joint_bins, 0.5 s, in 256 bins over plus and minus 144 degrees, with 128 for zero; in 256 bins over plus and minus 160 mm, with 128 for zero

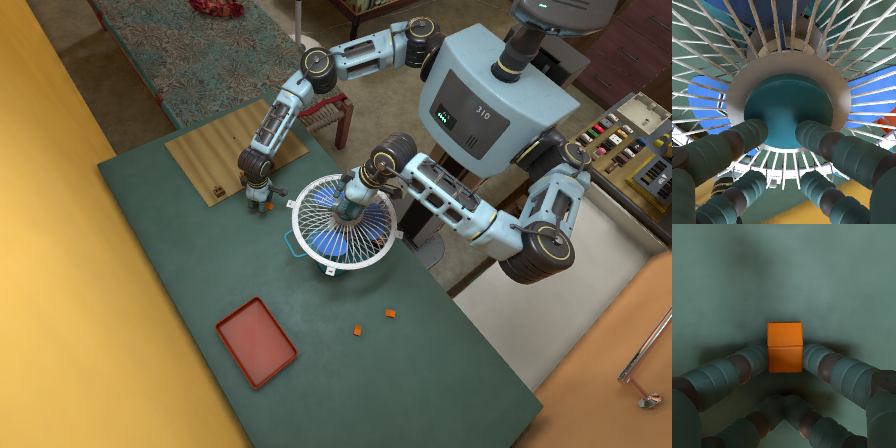R joints 74 30 -100 53 89 -67 -14, 579 -257 14, 1 0 -100, 78 63 0, 12, tips 18 -13 130, 19 15 130, -19 5 130, -19 -4 130. L joints 99 25 -88 101 90 -79 -58, 474 -11 285, 22 -22 -95, 71 71 0, 15, tips 18 14 129, 19 -17 129, -19 -19 130, -19 18 130. Torso joints 718. Base. Camera 781 246 971, -34 -29 -89, -80 59 11

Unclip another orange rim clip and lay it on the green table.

128 128 128 128 128 128 128 60 128 98 143 128 171 157 128 171 158 128 85 158 128 128 128 128 128 128 128 50 128 128 128 128 128 128 128 128 128 128 128 128 128 128 128 128
